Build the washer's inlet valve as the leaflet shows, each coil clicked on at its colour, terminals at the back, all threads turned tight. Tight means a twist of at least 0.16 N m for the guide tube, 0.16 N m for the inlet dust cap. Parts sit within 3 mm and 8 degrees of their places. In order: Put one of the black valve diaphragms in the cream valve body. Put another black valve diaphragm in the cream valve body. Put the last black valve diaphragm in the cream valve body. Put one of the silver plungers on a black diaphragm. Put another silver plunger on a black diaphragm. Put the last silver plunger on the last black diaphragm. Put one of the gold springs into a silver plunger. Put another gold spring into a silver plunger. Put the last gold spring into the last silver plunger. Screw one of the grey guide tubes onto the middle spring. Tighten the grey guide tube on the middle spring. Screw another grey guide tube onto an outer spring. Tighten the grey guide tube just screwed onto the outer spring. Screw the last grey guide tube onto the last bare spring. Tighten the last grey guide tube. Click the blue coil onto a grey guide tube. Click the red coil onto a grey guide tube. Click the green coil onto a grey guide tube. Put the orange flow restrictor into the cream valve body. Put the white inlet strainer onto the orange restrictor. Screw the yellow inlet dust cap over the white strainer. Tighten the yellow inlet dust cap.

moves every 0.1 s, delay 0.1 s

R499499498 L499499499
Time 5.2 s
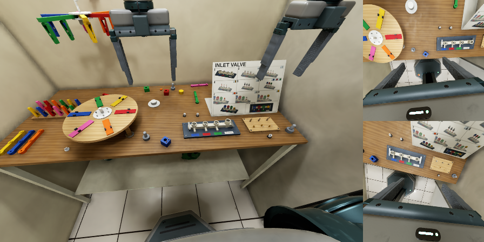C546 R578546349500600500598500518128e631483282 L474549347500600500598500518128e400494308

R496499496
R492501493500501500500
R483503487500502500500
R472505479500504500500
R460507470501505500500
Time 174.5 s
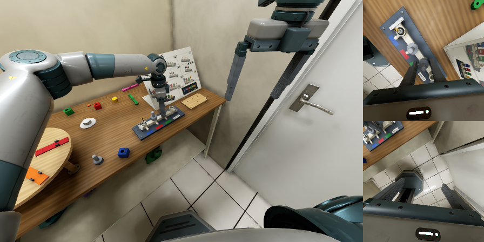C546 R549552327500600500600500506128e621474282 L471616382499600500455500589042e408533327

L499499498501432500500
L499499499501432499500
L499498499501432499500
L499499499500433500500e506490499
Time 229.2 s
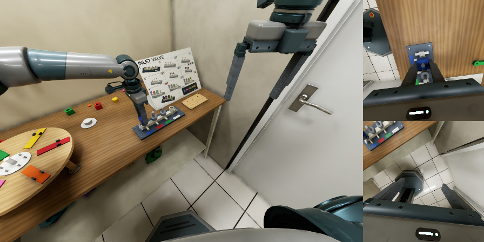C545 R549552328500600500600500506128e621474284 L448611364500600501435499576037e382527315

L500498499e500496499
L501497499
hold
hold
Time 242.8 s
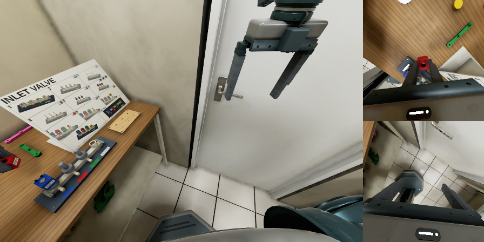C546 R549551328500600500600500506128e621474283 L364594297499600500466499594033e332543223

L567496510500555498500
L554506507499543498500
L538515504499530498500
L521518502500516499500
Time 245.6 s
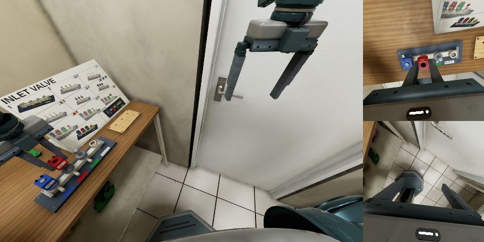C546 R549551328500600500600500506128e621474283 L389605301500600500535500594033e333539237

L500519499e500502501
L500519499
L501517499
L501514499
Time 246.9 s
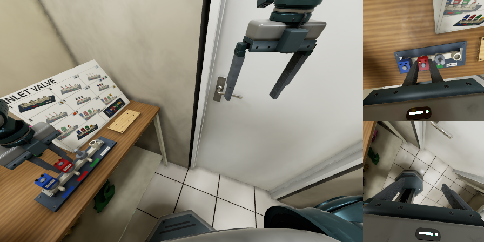C546 R549552328500600500600500506128e620474284 L388610302499600500535500594033e332539238

L501497499
hold
hold
hold
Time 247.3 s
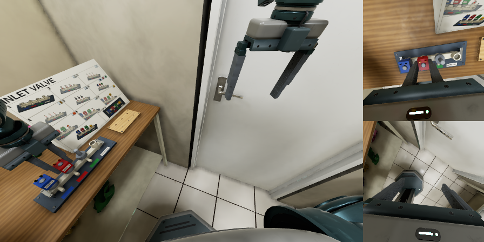C546 R549551328500600500600500506128e621474283 L389610301500600500535500594033e333540237

hold
L501498499
L501499499500500499510
hold
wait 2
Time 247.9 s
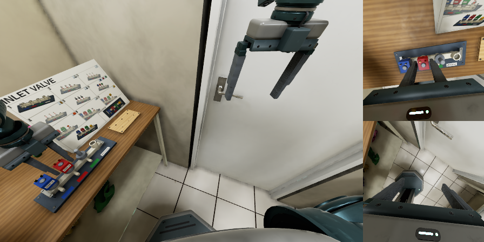C546 R549551328500600500600500506128e621474283 L388610301500600500535499594043e333540237

hold
hold
L501494499
L501488499
L501478499
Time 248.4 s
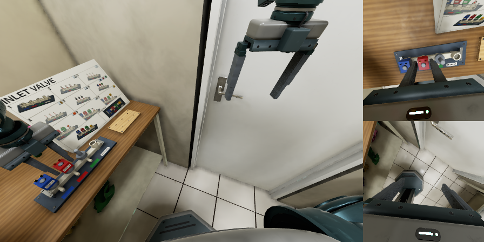C546 R549551328500600500600500506128e621474283 L389610301500600500535500594043e333540237

L501472499500501501500
L500472499500508501500
L500479498499518500515
L500486498500532500500e501495500
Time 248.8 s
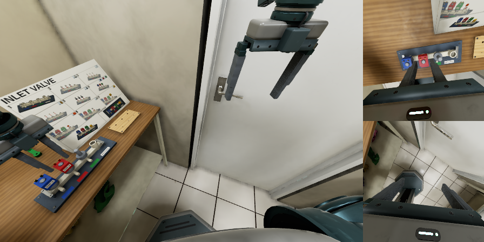C546 R549551328500600500600500506128e621474283 L389602301500600500537500593043e333538237

L500492497500545500500e500496498
L500495496500553500500
L500496496500556500500
L499496497500557500500
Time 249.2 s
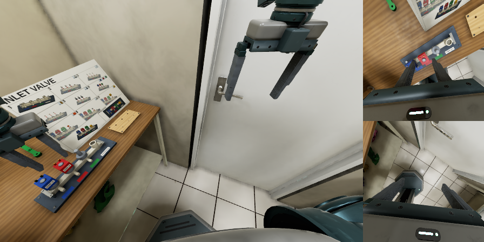C546 R549552328500600500600500506128e621474283 L388598300500600500581500559058e333537236

L499496497500556500500
L499496497500553501500e500500500
L500496497500548501500e500498500
L501497498500533501500
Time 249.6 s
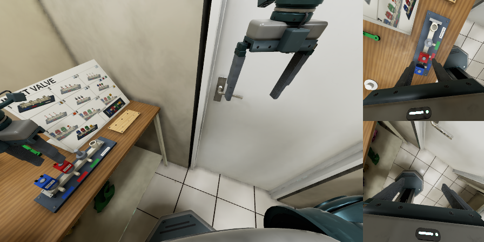C546 R549552328500600500600500506128e621474283 L388598300501600500600499504058e333538235

hold
L501499499500505500500
hold
hold
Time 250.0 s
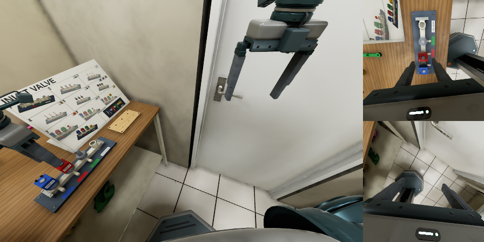C546 R549551328500600500600500506128e621474283 L388597299500600500597500475058e333537235

B501500500
B508503499
B520508497
B529512496
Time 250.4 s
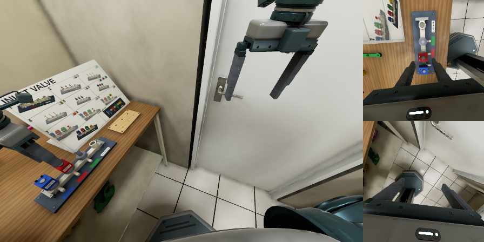C545 R549551328500600501600500506128e620474284 L388597300500600500597500475058e332537236

B528512496
B516507498
hold
hold
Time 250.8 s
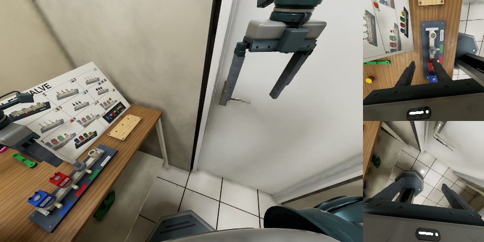C546 R549552328501600499600499506128e622473281 L388598299500600499597499476058e334537233

hold
hold
hold
hold
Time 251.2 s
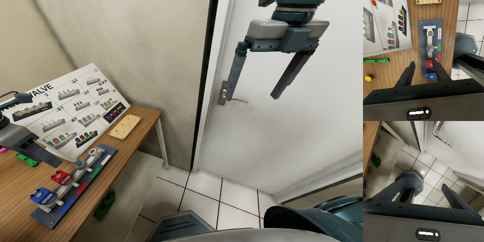C545 R549551328500600501600500506128e620474284 L388597300500600500597500476058e332537236

hold
hold
hold
hold
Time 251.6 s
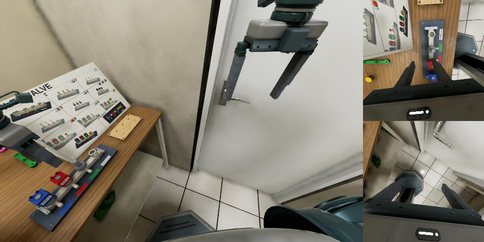C546 R549551328500600500600500506128e621474283 L388597299500600500597500476058e333537235

hold
hold
L496500497500498500500
L489500493500495500500
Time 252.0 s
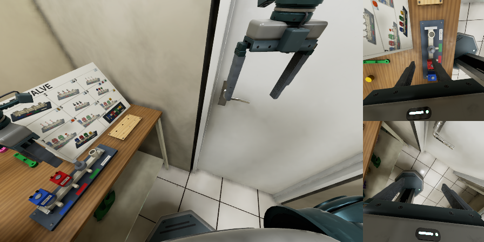C546 R549552328500600500600500506128e621474283 L388597299500600500597500476058e333537235

L476502488500491500500
L464504483500486500500
L451508478500481500500
L443511473500477500500
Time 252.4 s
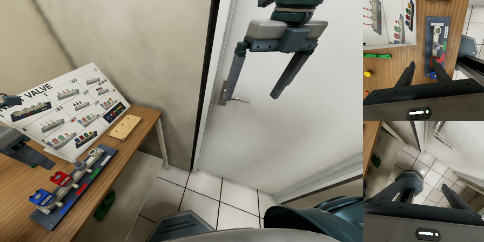C546 R549551328500600500600500506128e621474283 L379598295500600500599500488058e332545223

L438513471500475501500
L436512469500475501500
L435510470500475501500e509531453
L434509470500474501500e510529461
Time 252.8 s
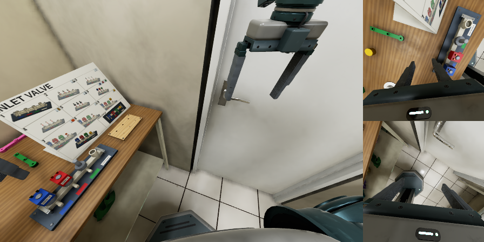C546 R549551328500600500600500506128e621474283 L360602287501600500599499513058e333554209

L434508471500474501500
L434508471499474501500e509513471
L433507471499475501500e508501474
L433506472499475501500e506493479
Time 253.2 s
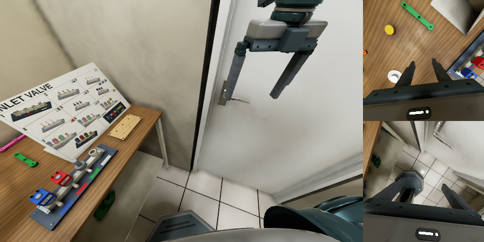C546 R549551328500600500600500506128e621474283 L334606276502600500589499546058e337563193

L433506472500474502500e505491483
L433505472500474502500e503494490
L432505472500474502500e502496494
L433505472500475501500e500498500
